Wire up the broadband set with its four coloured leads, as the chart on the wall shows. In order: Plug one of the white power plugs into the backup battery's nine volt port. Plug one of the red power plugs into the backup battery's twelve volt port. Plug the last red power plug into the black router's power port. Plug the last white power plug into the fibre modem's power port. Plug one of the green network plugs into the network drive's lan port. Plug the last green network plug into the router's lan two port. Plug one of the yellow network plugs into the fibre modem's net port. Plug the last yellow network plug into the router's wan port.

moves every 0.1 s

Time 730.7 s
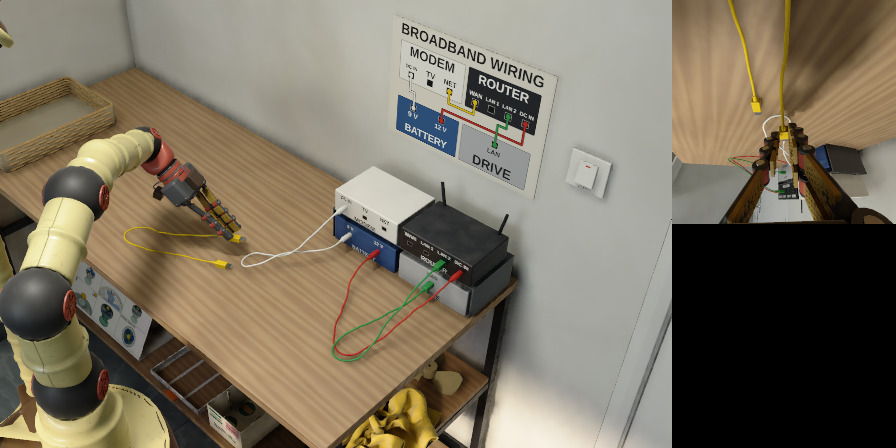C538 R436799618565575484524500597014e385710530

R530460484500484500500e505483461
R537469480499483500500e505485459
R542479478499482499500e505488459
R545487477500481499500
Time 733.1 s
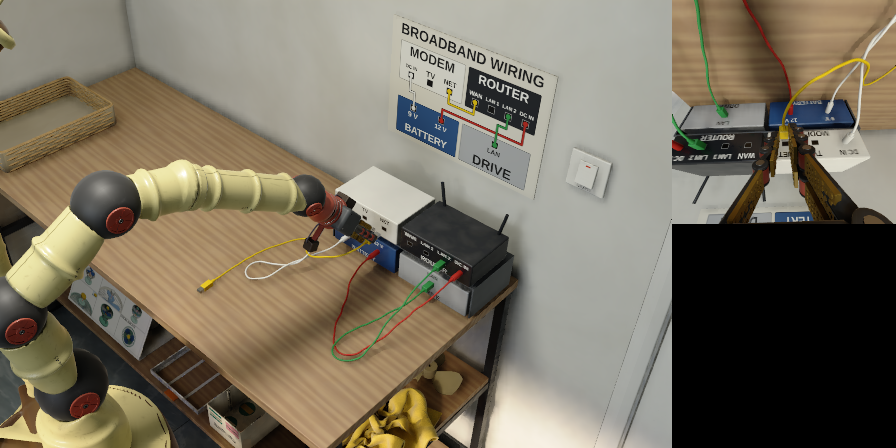C538 R517786596546575548428500569014e407693503

hold
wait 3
R500498500
R501498501501500500500
R502497503501500499500
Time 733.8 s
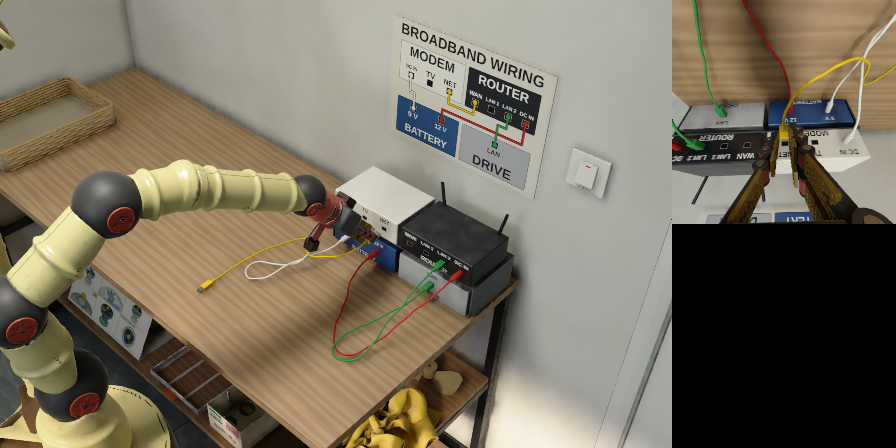C538 R517786597546574548428500569014e408694503

R503497503502500499500
R503497503
R503498503
R503497503501499499500
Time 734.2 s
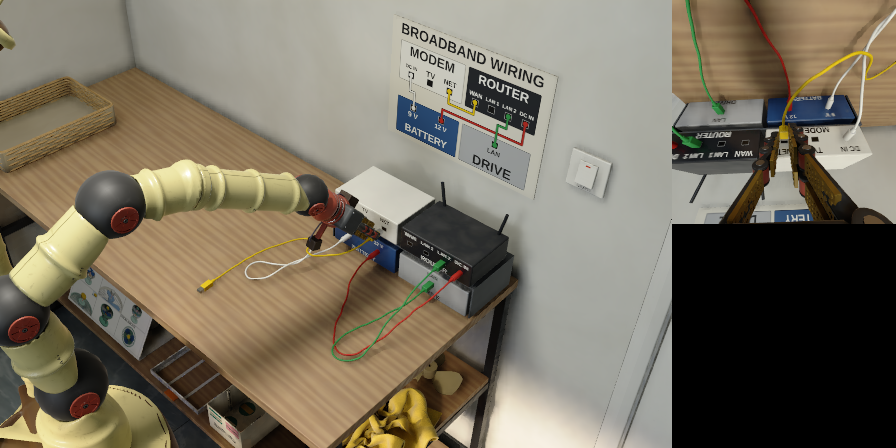C538 R519785599547573550428499569014e409694504

R503498503
R504498503
R504498503
R504498503
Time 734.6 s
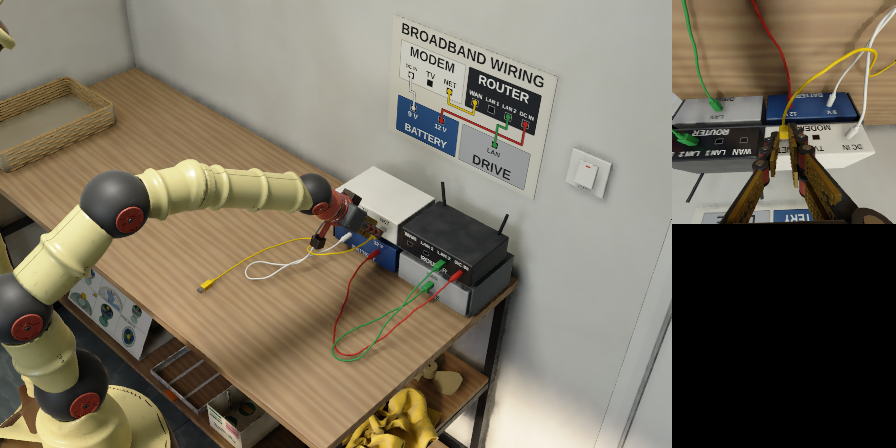C538 R520786600547573550427500568014e410695505

R503497504
R504498504
R504498504
R504498505
